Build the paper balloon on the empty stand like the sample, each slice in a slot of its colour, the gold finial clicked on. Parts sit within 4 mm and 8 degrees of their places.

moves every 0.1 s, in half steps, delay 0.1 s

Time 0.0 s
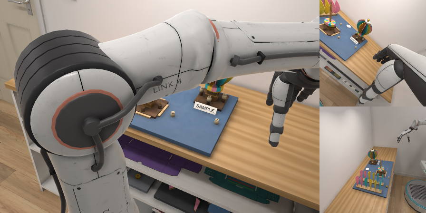C536 R577607390499600499530501595136t521485675i530648677m506649678r482650673l460647646e481538310

hold
R500494500
R500480500e500482500
R500464500e500464500
R500450500e500456500
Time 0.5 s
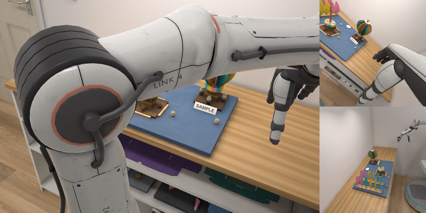C536 R577604390499600499530501595136t521485675i530648677m506649678r482650673l460647646e481537310

R498450499e500460500
R498454499e500460500
R500458500e500460500
R500462500e500460500
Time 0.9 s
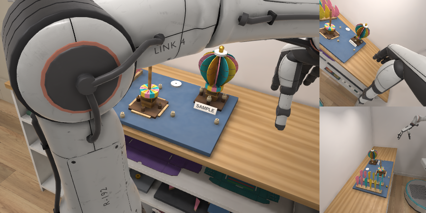C536 R577593390499600499530501595136t521485675i530648677m506649678r482650673l460647646e480527310

R500468500e500458500
R500482498e500468500
hold
hold
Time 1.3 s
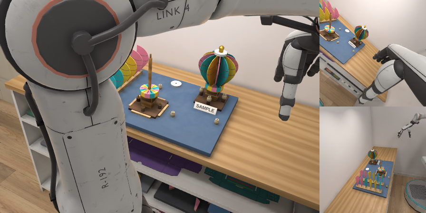C536 R577588390499600499530501595136t521485675i530648677m506649678r482650673l460647646e481519310

hold
hold
hold
B502502500
B506508500
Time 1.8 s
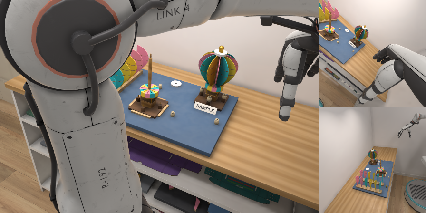C536 R577588390499600499530501595136t521485675i530648677m506649678r482650673l460647646e481519310

B511516500
B517524500
B523531500
B528538500
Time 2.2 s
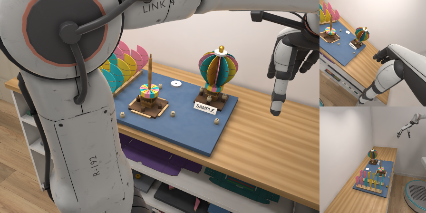C536 R573588396499600500530500595136t521484675i530648677m506649678r482650673l460647646e476519316

B531543500
B534548500
B537550500
B539553500
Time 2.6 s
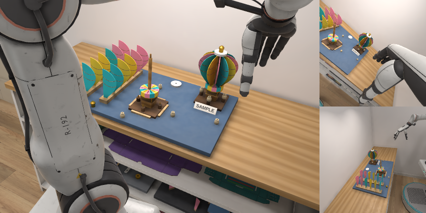C536 R559588414499600500530501595136t521484675i530648677m506649678r482650673l460647646e462519334

B539554500
B539555500
B539553499
B537551499
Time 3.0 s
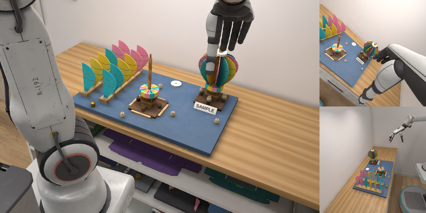C536 R541588438499600499530501595136t521484675i530648677m506649678r482650673l460647646e445519358

B534547500
B531543500
B527537500
B522530500
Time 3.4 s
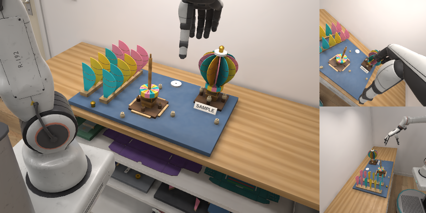C536 R525588459499600499530501595136t521484675i530648677m506649678r482650673l460647646e429519379

B518524500
B512516500
B506508500
hold
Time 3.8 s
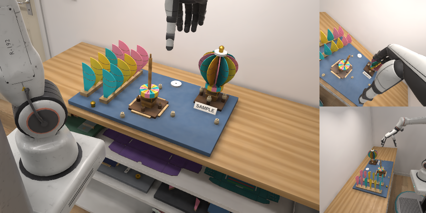C536 R517588470500600499530501595136t521484675i530648677m506649678r482650673l460647646e421519390

hold
hold
hold
hold
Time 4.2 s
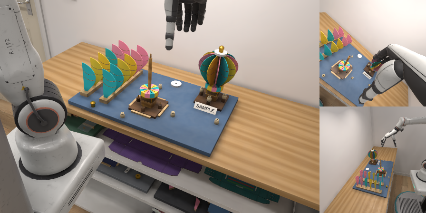C536 R518588470499600499530501595136t521484675i530648677m506649678r482650673l460647646e421519390

Ri499500500m500497500
Ri497500500m500473498r500485502l500497502
Ri494500500m501438479r501441491l502469509
Ri493500499m502424446r502417458l509424494
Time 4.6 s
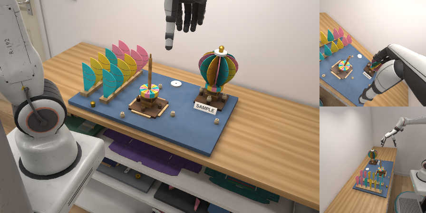C536 R517588470499600499530501595136t521485675i529648677m506641678r482646673l460646646e421519390

Rm503446439r503430425l510414454
Rm502477458r502469435l506446436
Rm501495484l501487452
Rm500498491r501500491l499502479
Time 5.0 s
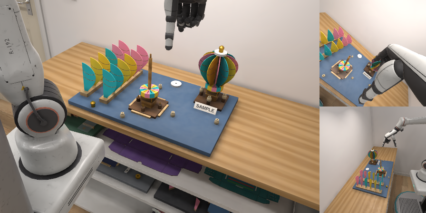C536 R517588470499600499530501595098t521484675i522643678m508563615r485556604l470553608e421519390

Ri500501500m500500493r501500497l501502491
R501502504498504500500t500506501i500496500
R503508512498508500500t500511501i500490500
R504518524494518501500t500513501i500488500
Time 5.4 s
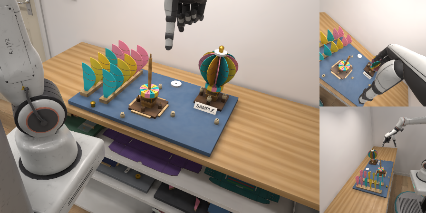C536 R518588471499600499531501595095t521486676i522642678m509562606r486557594l470556585e421519390

R504528534492528502500t500513500i500489500
R507534546492534502500t500512500i500488500
R508538549492536502500t500512500i500488500
R508538549492538502500t500513500i500489500
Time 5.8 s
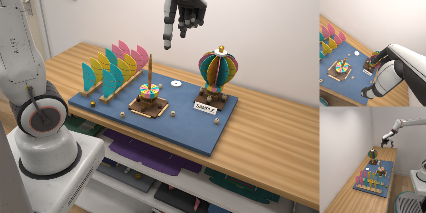C536 R519594477496600494549507587070t522503677i522626678m509562605r486557594l470556585e425519392

R506540550492540502500t500512500i500488500
R506540550494540501500t500511500i500488500
R506542548496538501500t500510500i500488500
R505542546496538501500t500510500i500488500
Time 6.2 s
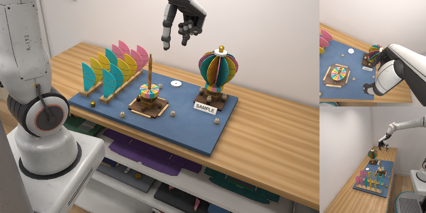C536 R520603488491599489572514568047t522518677i522610678m509562605r486557594l470556585e432519398

R503542545496540501500t499510500i499495500
R501544545496540499500t500510500i499495500
R501544543498540499500t500501500i500496499
R500542541498540499500t501503499i501491498m500500497r500501497l500500498
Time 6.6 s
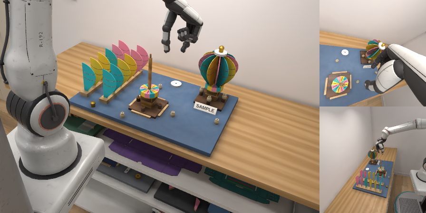C536 R521612498486598489589517543030t521530677i521601678m509562605r486557594l470556585e439520408

R498544542498542499500t500503500i500499500m500500501r499500500l500499500
R496546542498542499500t500503500i500499500m500500501
R494548541499542496500t500505500i500497500m500500498r500500498l501500498
R493548537499540496500t500499500i500501500m500501501r500500501l501500500
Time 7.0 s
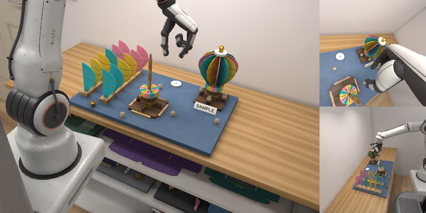C536 R521622508484598491598517513024t522534676i522597678m509561605r486557593l470555584e445524420

R490548535499540496500t500503500i500498500m500501500r500501500
R490548535499540496500t500499500i499503500m500500502r500500502l500500502
R488548534499540496500m500500501
R487548532497542495500i499502500
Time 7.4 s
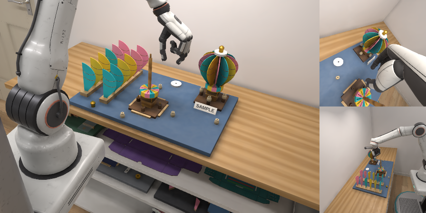C536 R519633516485599495597514481022t522536676i522596678m509562604r486557593l470555584e450530434

R487548532497542495500
R486550533499540494500
R485552531499540494500
R485550529499538494500
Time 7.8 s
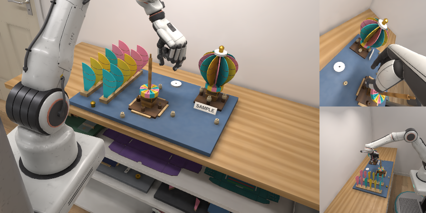C536 R517644524488599498587509451024t522535676i522598678m509562605r486557594l470555585e453540448

R485550531499538494500
R483552529500540494500
R482554527500540494500
R482552527500538494500
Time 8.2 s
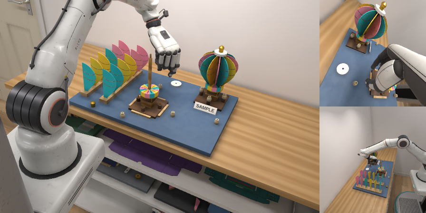C536 R514656531493600499568504427024t522535676i522598678m509562605r486557594l470555585e455554461

R484552525499536494500
R485550520499532494500
R487544516501524496500
R492534508501514498500
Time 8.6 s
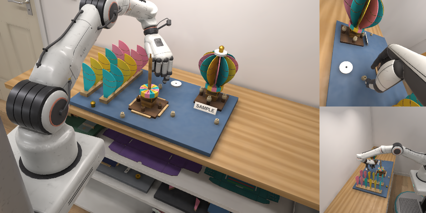C536 R510667537499600499546500411024t522535676i522598678m509562605r486557594l470555585e457572472

R499522502502506500500
R500510500
hold
hold
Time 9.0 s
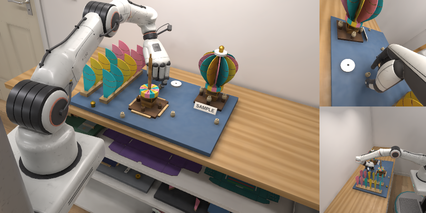C536 R509673538500600500539499408024t522535676i522598678m509562605r486557594l470555585e457578474

hold
hold
hold
R501496496
hold
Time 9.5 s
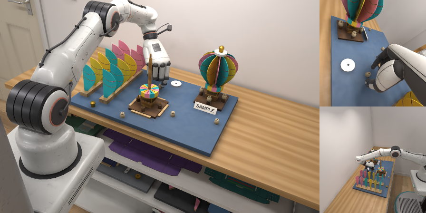C536 R509673538500600500539500408024t522535676i522598678m509562605r486557594l470555585e457578474

hold
hold
R499510496t500503500i500498500
R501518496t500504500i500496500
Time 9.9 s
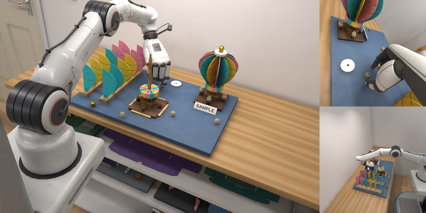C536 R510673538500600500539500408024t522535676i522598678m509562605r486557594l470555585e457577474

R501524498t500504500
R500520498500500500500t500504500i500496500
R500512498i500496500
R500504498t500503500i500496500
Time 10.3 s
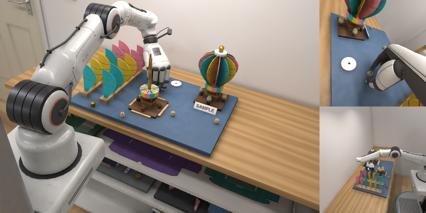C536 R510678538500600499539499408017t522540676i522594678m509562605r486557594l470555585e458580474

Rt500503500i500496500
Rt500503500i500496500
Rt499503500i500496500
Rt499503500i500496500
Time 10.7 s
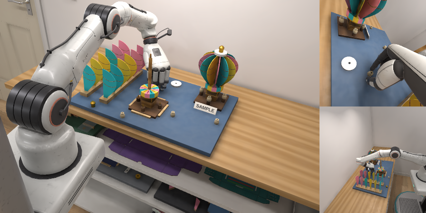C536 R510678538500600500539499408011t522543676i522589678m509562605r486557594l470555585e458580475

Rt499503500i500495500
Rt500504500i500495500
Rt500504500i500495500
Rt500501499i500498499
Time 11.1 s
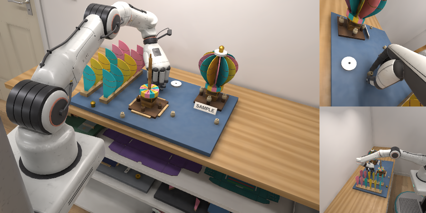C536 R510678538500600500539500408006t521546677i522585678m509562605r486557594l470555585e458580475

Rt501505498i501495498m500500497r500501497l501500498
Rt501509497i502491496m500499495r500500496l501501496
R500494498m500500495r500500496
R500486498i501492498m500500495r500500496l501501496
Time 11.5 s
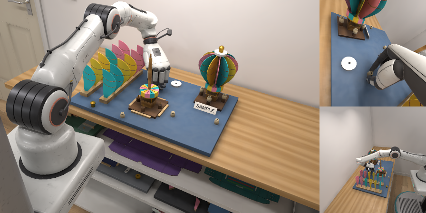C536 R510678538500600500539499408005t521547676i523583677m509562602r486557591l470556582e458580475

R500472498m500500496r500500496l501501496
R500464498m500500496r500501496
R500474498m500500496r500501496l500501497
Rm500500496r500501496l500501497
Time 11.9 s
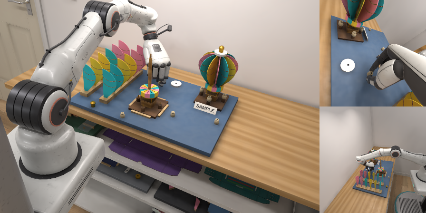C536 R510672538500600500539500408005t522547676i523583678m509562597r486558586l470557578e457578474

Rm500500496r499501496l500501497
Rm500500496r499501497l500501497
R499496496
R491492490500506500500m500501497r500502498l500501498
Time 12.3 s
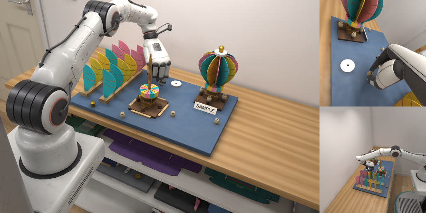C536 R510672538500600500539500408005t522547676i523583678m509562592r486559581l469559574e457577474

R479486481500516502500
R459478467502532501500
R441466455502544501500
R428458444502554501500
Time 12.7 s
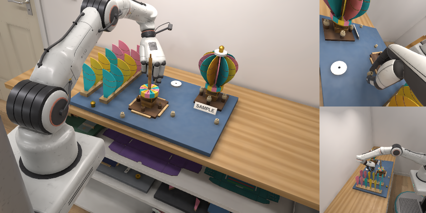C536 R503669533500600501523501403005t522547676i523583678m509563590r486560580l469560572e457573472

R424458437500560502500
R431464433499558502500
R443474430497554505500
R460488432495546505500
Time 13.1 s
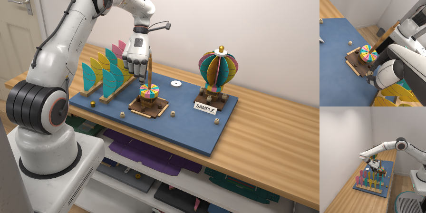C536 R488661520502600502481503402005t522547676i523583678m509563590r486560580l469560572e454557464

R476502438495538505500
R490514453497526503500
R501522465497516503500
R507522480499508502500
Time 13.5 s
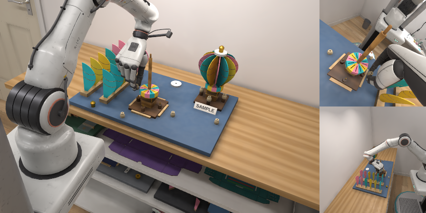C536 R483662509501600500457501410005t522547676i523583678m509563590r486560580l469560572e455549457

R510522489
R509516494
R505510497
hold
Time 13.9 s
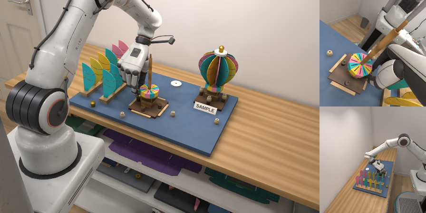C536 R485667507500600500455500411005t522547676i523583678m509563590r486560580l469560572e457551457

R501500498
hold
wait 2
R500500498
R500502498
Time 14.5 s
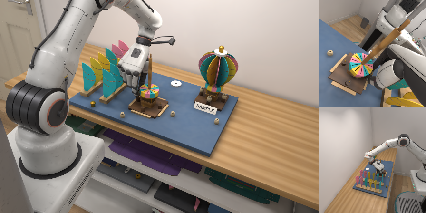C536 R485667507500600500455500411005t522547676i523583678m509563590r486560580l469560572e458551457

R500506498
R500508498
R500510498
R500510498
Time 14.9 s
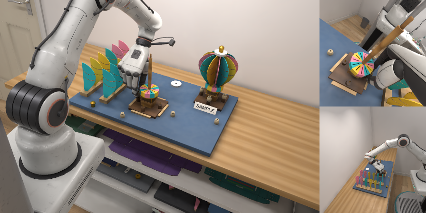C536 R485668507500600500455500411005t522547676i523583678m509563590r486560580l469560572e458552458

R500506498
R500500498500500500500
hold
hold
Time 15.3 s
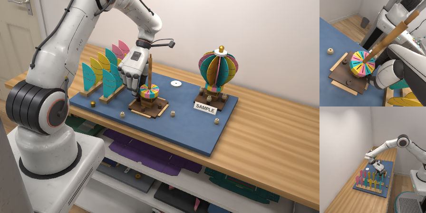C536 R485670507500600499455499411005t522547676i523583678m509563590r486560580l469560572e458552458

R500500498t500507499i501494498r500501499
Rt500502499i500498499r500501500
R500500498t500499500i500501500r500499500
Rt500499500i500501500r500499500
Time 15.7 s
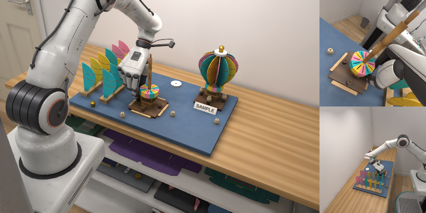C536 R485670507500600499455499411006t521546676i522584678m509563590r486561580l469560572e458552458

Rt500498500i500502500
Rt500498500i499502500
R500496500t500494500i499507500m500499502r500500502l500499502
R498492500t500492500i499511500m500497505r500499505
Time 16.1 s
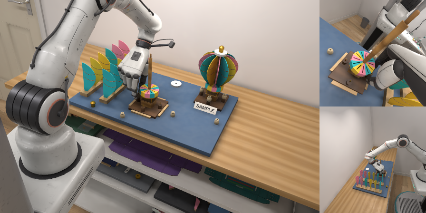C536 R485670507500600499455499411010t521544676i522586678m509563590r486560580l469560572e458552459

R496484499t500494500m500499510l501497507
R494474500m500500507r500498509l501498504
R491466498500496500500m500500504l501498507
R490464492500488498500m499500503r499499506l501499506
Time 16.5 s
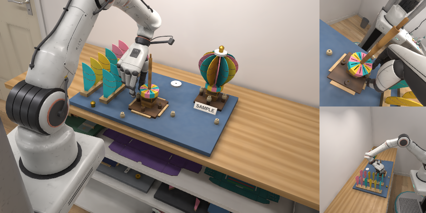C536 R484667507500600500455500411021t521537676i521597678m510562598r486558586l469557578e457551458

R484470479499474494500m499500503
R477478465500460492500m500500503r500500503
R473492451499448488500m500500503r500500502l500500501
R475504440498440484500m500500503
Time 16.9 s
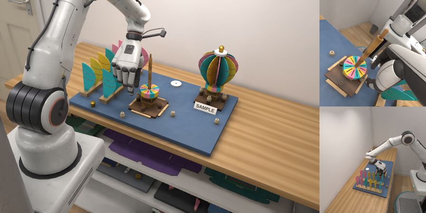C536 R481661502504600501478502403021t521536676i522597678m509561601r486557593l470556584e451544453

R473516435498438482500m500501503
R473520433499440482500
R472524437502442483500m500501502
R471526441502444483500
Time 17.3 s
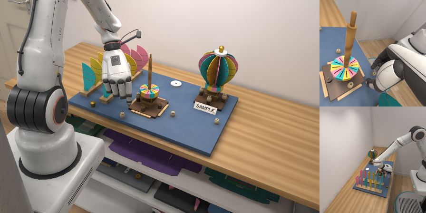C536 R475664488516599506524502403022t521536676i522597678m509562604r486557594l469556584e439533442

R474528455501454487500
R477530467500466492500
R487524483499482496500
R496516491500492498500
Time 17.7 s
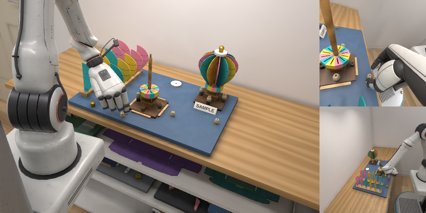C536 R470671480521597513554500416022t521537676i522597678m509562605r486557594l469556584e432528434

R501508498
R501502498
hold
hold
